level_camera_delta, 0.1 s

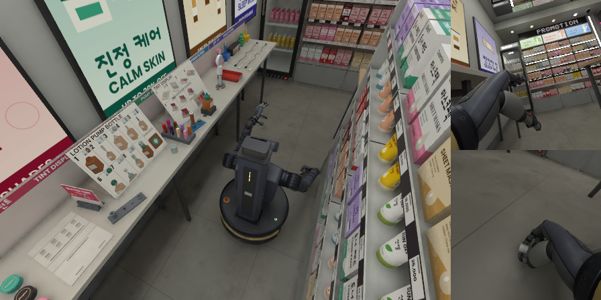R 702 1715 1310, -36 93 12, 26 -3 96, 8, tips 15 30 124, 15 62 125, 6 43 71, -10 40 63, -21 39 57. L 313 1076 1469, 72 41 57, -7 85 -52, 96, tips 15 12 123, 21 -106 124, 4 -106 125, -13 -107 122, -28 -104 102. Base. Camera 1731, -2 72 69, 100 3 0

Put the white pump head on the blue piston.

R500500500500500500492t500509497i501491498m500500498r500500497l500500498 B500500500
